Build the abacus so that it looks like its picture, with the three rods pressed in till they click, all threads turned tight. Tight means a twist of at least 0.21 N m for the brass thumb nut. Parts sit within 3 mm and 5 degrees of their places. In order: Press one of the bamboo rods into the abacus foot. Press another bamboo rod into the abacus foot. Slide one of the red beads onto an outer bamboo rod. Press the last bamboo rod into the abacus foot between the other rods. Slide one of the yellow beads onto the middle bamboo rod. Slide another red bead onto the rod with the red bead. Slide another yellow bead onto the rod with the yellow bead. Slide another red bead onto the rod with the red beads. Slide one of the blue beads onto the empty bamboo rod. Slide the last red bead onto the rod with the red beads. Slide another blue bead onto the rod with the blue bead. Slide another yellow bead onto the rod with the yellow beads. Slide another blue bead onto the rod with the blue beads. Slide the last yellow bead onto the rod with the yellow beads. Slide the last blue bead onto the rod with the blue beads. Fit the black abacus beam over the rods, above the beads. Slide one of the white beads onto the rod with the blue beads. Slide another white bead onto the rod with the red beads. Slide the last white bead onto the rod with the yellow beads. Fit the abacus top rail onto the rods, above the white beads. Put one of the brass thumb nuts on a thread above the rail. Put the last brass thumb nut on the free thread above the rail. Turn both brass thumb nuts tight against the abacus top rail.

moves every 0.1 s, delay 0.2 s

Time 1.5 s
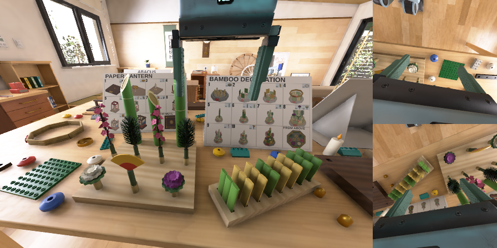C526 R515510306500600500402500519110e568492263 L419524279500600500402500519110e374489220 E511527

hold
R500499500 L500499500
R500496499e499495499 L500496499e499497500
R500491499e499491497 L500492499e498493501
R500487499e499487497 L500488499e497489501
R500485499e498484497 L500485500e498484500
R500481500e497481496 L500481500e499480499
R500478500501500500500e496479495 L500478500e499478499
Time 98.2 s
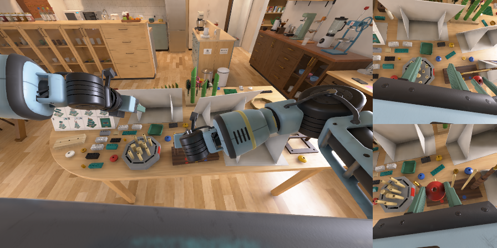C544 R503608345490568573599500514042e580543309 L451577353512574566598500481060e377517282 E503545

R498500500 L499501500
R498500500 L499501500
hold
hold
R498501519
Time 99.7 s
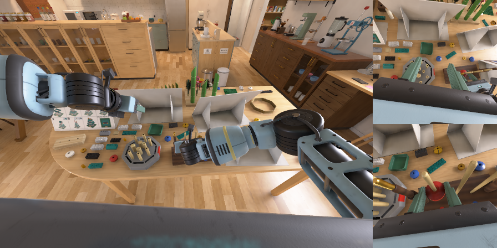C544 R501633354490568572599500514042e575560308 L451577352512574566598500481060e378518282 E503545

R500539500500500500510
R500524500
L500500500
hold
hold
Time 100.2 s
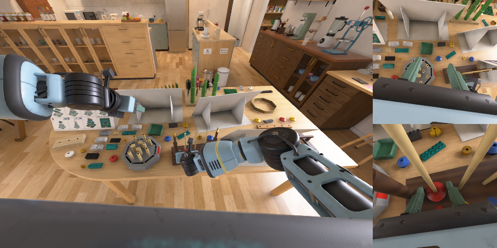C544 R501655354490568573599500514052e569574304 L451577352512574566598500481060e377518282 E503545

R500501500
hold
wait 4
R501500500
hold
R501500501
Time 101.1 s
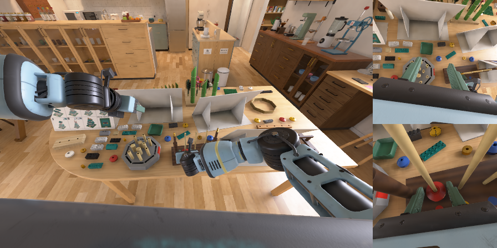C544 R501655354490568572599500514052e569574304 L451577352512574566598500481060e377518282 E503545

hold
hold
R502485484 L486516497500499500500
R505470469 L472533495501498500500e479530486
R509462469 L466541493502498500500e477535482
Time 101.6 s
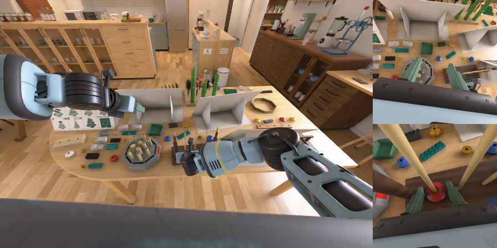C544 R502654353490568572599500514052e569574304 L451577352512574566598501481060e377518282 E503545

R513460478499500500508 L466540493502498500500e478534479
R520458490499501500500 L467540494501497500500e479535477
R525457499499501500500 L467540494501497500500e482532476
R527454503499501499500 L466538494502497500500
R527454502498501499500 L466539494
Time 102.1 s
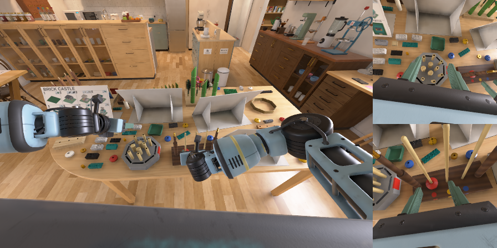C544 R509633342490569572599500514060e581562306 L433599349509573568599500486060e367535272 E503545

R527454502e530462493 L467539494501498500500
R527455503498501500500e529462489 L466539493501497500500
R526456503 L467538493502497500500e494516482
R527455503499501500500 L467539494502497500500
R529459503498501499500 L466540493501498500500
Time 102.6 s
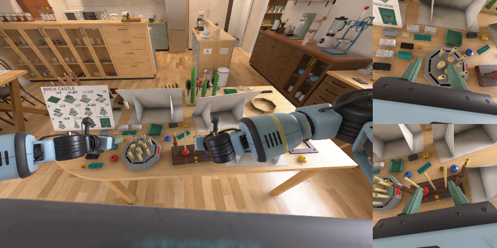C544 R523609343491571570599500512060e597543303 L415619346506571570600500490060e361545261 E503545

R532462504 L467537494502498500500
R537467504499501500500 L467538494502497500500
R541471504498501500500 L469536494
R544475504 L481522496
R546478504499501500500 L494507499500499500500
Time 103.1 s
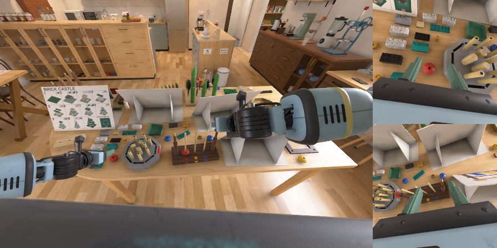C544 R541588345492573568599500511060e615528292 L397641343503569573600500495060e360552256 E503545

R549481505499501500500
R546483505499501499500
R529489503499501499500 L500500500500500500500
hold
hold
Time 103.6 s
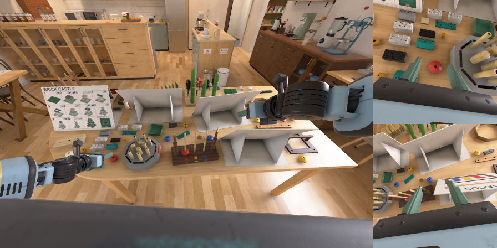C544 R565578347493574567600500509060e632526273 L394644342503569573600500496060e360553257 E503545

hold
hold
hold
L501499500
R500500500
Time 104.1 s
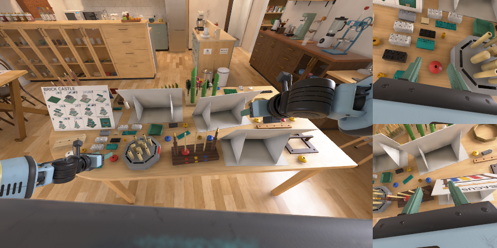C544 R565577347494574567600500509060e634526271 L394644342503568573600500496060e360553256 E503545

L501500500
hold
hold
hold
L505520507501500500493
L509540513
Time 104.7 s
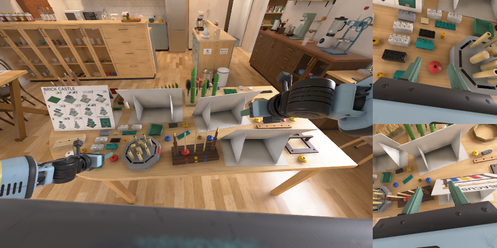C544 R565577347494574567600500509060e634526271 L395644342503568573600500496060e360553257 E503545

L508546513
L504537509e515522522
Re500496499 L502521503
L500507500
hold
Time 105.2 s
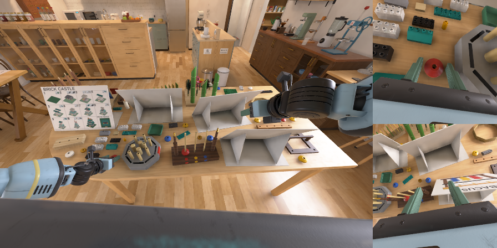C544 R566577347494574567600500509060e634526271 L398662347503568573600500496053e366563267 E503545

L500500500500500500460
L501500500500500500460
L500500500500500500460
L500500500500500500490
L500500500500500500490
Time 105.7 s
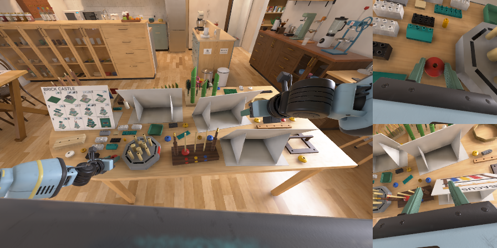C544 R565577347494574567600500509060e633525271 L398663347503568573600500496042e367565268 E503545

L500500500500500500490
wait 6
L499500501
hold
hold
hold
L502478500
L505457500
L513449501499501500500
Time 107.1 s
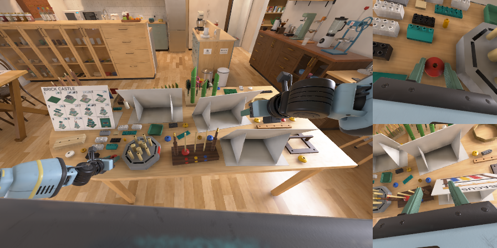C544 R566577347494574567600500509060e633525271 L398663347503568573600500496042e367565269 E503545

L521454502498502500500
L527455503498502500500
L529456503498502500500
L531456503498503500500
L530456503499503500500
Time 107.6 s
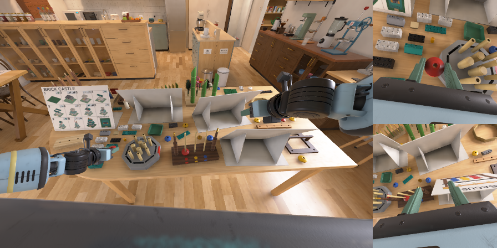C544 R566577347494574567600500509060e633525271 L404641348504569572600500494042e362552264 E503545

L530456504499503500500
L530456504498503500500
L530456504498502500500
L530455503498502500500
L530456503499502500500
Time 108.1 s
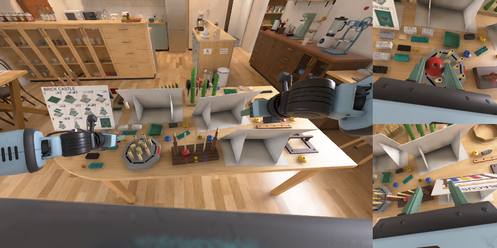C544 R565577347494574567600500509060e633525271 L420617349507571570599500489042e363545266 E503545

L531457503499503500500
L533458504498503500500
L535459504498502500500
L537461504499502500500
L536465504499503500500
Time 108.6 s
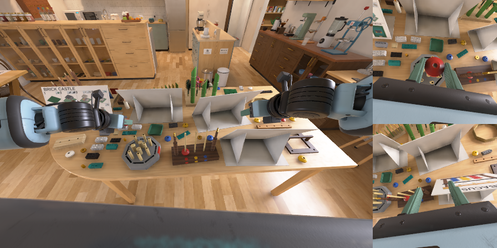C544 R566577347494574567600500509060e634525271 L438591351511573567599500484042e368536274 E503545

L523479502e514483514
L508492501
hold
hold
hold
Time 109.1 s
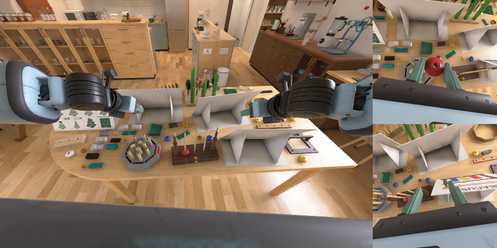C544 R565577347494574567600500509060e633525271 L452577352512574566598500481042e375527283 E503545

hold
L500501500
L500501500
hold
hold
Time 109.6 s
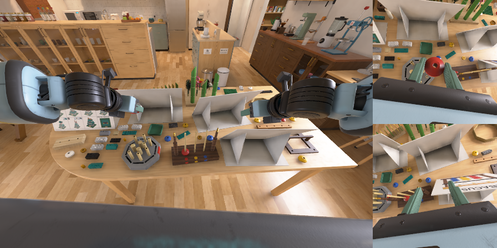C544 R565577347494574567600500509060e633525271 L452577352513574566598500481042e375527283 E503545

hold
B499497500
B497491500
B495484501
B493478501
B492473501
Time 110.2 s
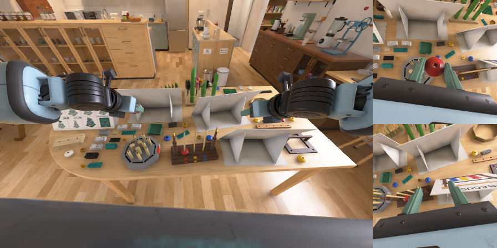C544 R566577347494574567600500509060e634525271 L452578352513574566598500481042e375527283 E503545

B491469501
B490466501
B490466501
L501500500 B490466501
B490468501
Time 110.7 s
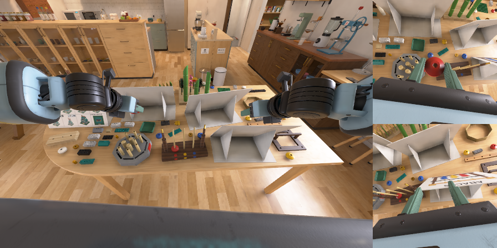C544 R566577347494574567600500509060e632525271 L452577352513574566598500481042e374527284 E503545

B491470501
B493475501
B494480501
B496486501
B498492500
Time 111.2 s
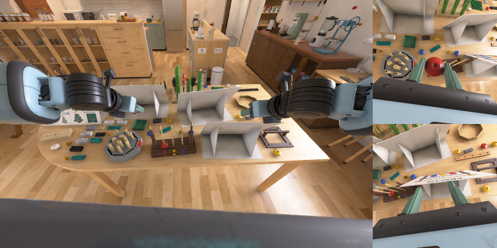C544 R565577347494574567600500509060e632525271 L452577352512574566598500481042e374527284 E503545

hold
hold
hold
hold
hold
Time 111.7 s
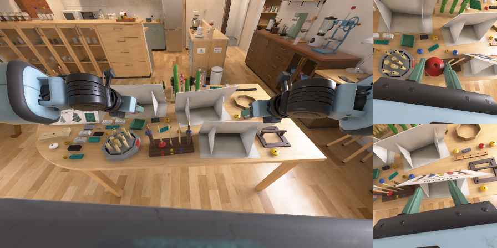C544 R566577347494574567600500509060e634525270 L452577352513574566598500481042e376527283 E503545

R523504502500502500500
R545507504501504500500
R557509505501505500500
R557509504501505500500
R555510505501505500500
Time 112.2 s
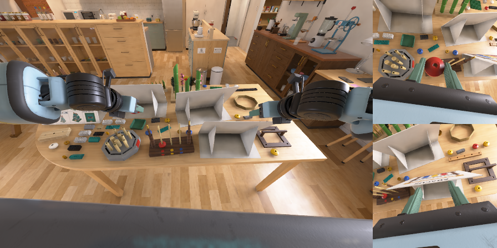C544 R578579348496574567600500505060e638528265 L452577352513574566598500481042e376527283 E503545

R553509505501505500500
R554509505501505499500
R555509505502505499500e507507477
R555509504501505500500
R553508504501505500500
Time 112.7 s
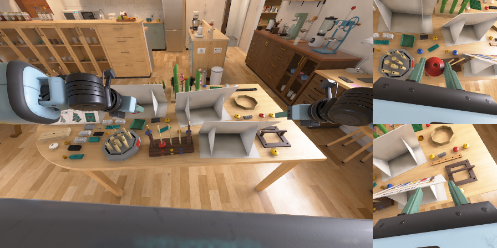C544 R607584351503573569600499496060e645536249 L452577352513574566598500481042e375527283 E503545

R550513504501505500500
R545516505502505500500
R537524503501505500500
R527532502501505499500
R516541502501505499500
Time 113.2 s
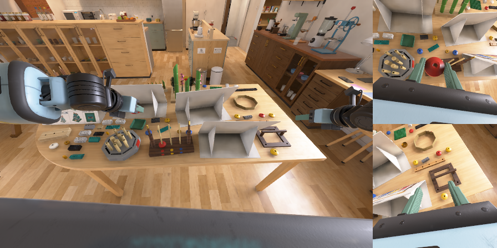C544 R634591353509571570599500487060e647540242 L452578353513574566598500481042e375527284 E503545

R508548501501505500500
R503553500501505500500
R501553500502505500500e495509520
R499554500502505500500
R500554500501505500500
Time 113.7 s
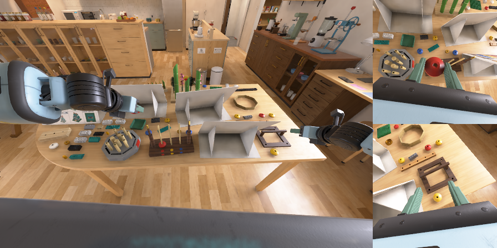C544 R640616354516570570598500478060e646544246 L452578353512574566598500481042e376527283 E503545

R500554500501505500500
R500550500502505500500
R500531499
R500510499
hold
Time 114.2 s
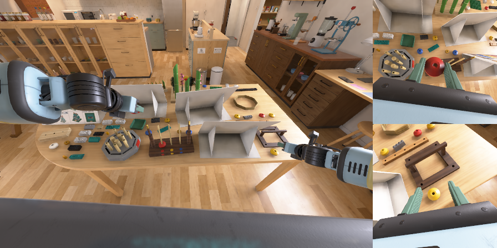C544 R641644353522568570595500470060e642555258 L452578353513574566598500481042e375527283 E503545

hold
R495521506
R491541512499501500500
R491546511
R496537507
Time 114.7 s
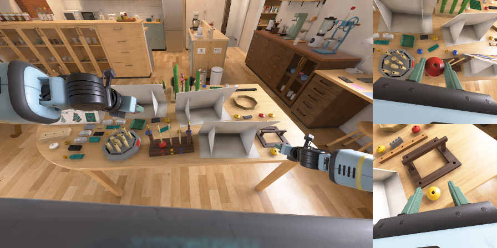C544 R639650355522568570595500470060e640559261 L452578353513574566598500481042e376527284 E503545

R499522502
R500507500
hold
R500500500500500501460
R500500500500500501460
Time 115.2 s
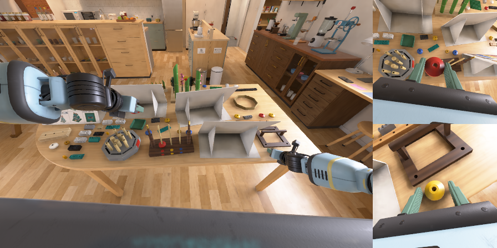C544 R638663358523568569595500469060e633570268 L452577353513574566598500481042e375527284 E503545

R501500500500500500460
R500500500500500500460
R500500500500500500490
R499500500500500500490
R500500500500500500490
hold
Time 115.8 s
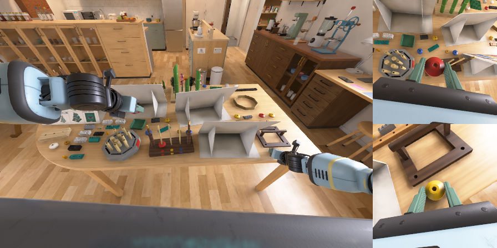C544 R638663358522569569595500469042e633570267 L452578353513574566598500481042e376527283 E503545

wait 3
R500476501 L488498500
R500453501500499499500 L476496501
R499442500 L470495501
R499445499499498500500e515463487 L472497500
R500444501500497500500e513465485 L483498501
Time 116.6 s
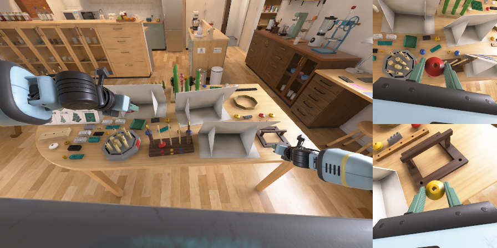C544 R638650358522568570595500470042e636563265 L445576353513574566598500481042e372528280 E503545

R500444501500497500500
R500443502500497500500 L500498500
R500445501499497500500e508484479
R500444501500497500500
R500444500500497500500
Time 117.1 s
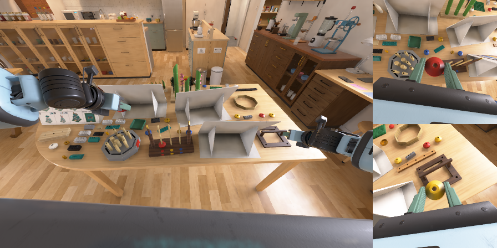C544 R637620358519568570597500474042e643546256 L439575353512574566598500481042e368530274 E503545

R499445500500497500500
R498444501500497500500
R496449501500498500500
R491454501500498500500
R482463501500497500500
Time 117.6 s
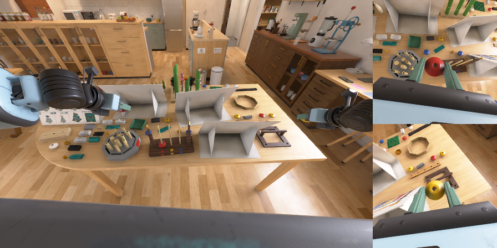C544 R637591358515568571598500479042e646540246 L439576353512574566598500481042e368530274 E503545

R471473501500497500500
R460484501500497500500e496489512
R452493501500497500500
R447498501
R444500500500498500500
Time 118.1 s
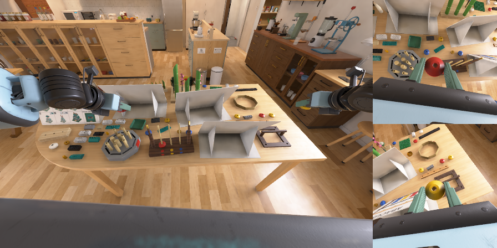C544 R622576358511569572599500484042e646536248 L439575353512574566598500481042e368530274 E503545

R444500500500497500500
R444501501500496500500e486488529
R444501501500497500500e483486532
R444500500500497500500e480488533
R444501500500497500500e477490535
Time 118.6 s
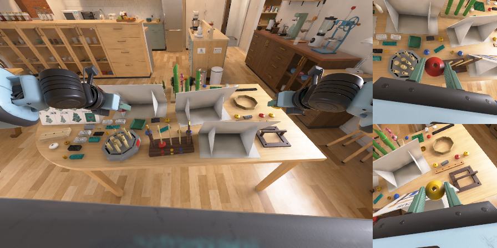C544 R592576359508568572599500489042e640531261 L439575353512574566598500481042e368530274 E503545

R444499501500497500500e473489535
R445502500499497500500e471492535 L500502500
R444499500500497501500e467491534
R445502500500497501500
R444500501501497500500
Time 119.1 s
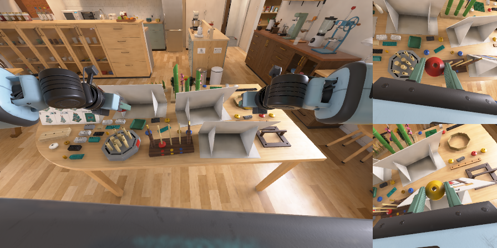C544 R562575359504569573600500495042e627525280 L440575353512574566598500481042e368530274 E503545

R443500500500497500500
R444501500500497500500
R444500500500497500500e455495524
R445500500500497500500e453495521
R444500500500497500500
